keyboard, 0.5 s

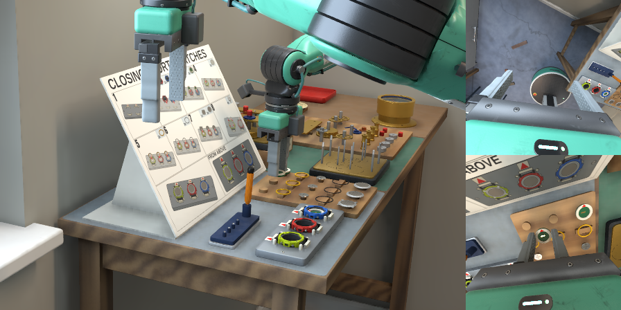R 110 490 1472, 0 100 0, 48 0 88, 30. L -77 236 957, 0 100 0, 19 0 98, 110. Base. Camera 545, 1 30 95, 100 -4 0

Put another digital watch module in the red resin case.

R> d19 r3 s118 e1 x3
